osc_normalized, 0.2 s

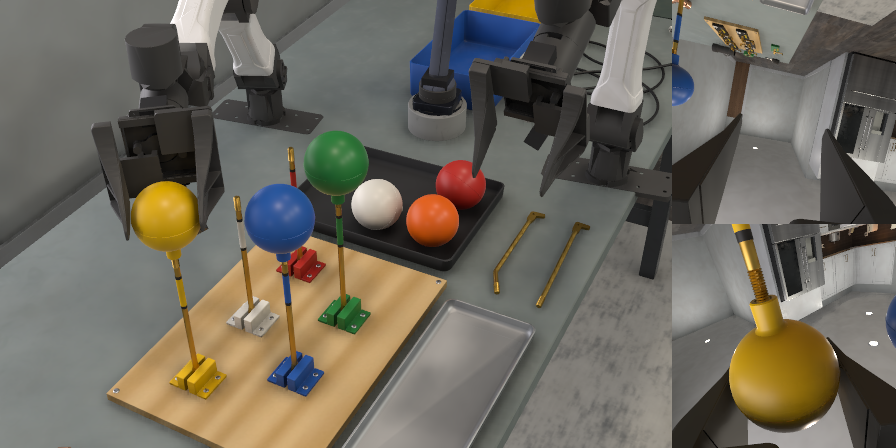R 700 -87 266, 88 48 1, -48 88 2, 75. L 501 232 267, 91 -13 -40, 14 99 -1, 75. Camera 1339 393 842, -73 -32 -60, -37 93 -4

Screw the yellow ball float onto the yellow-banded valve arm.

[0.000, -0.001, -0.018, -0.016, -0.005, -0.014, -0.99, 0.000, -0.001, 0.000, 0.000, 0.000, 0.000, -0.99]
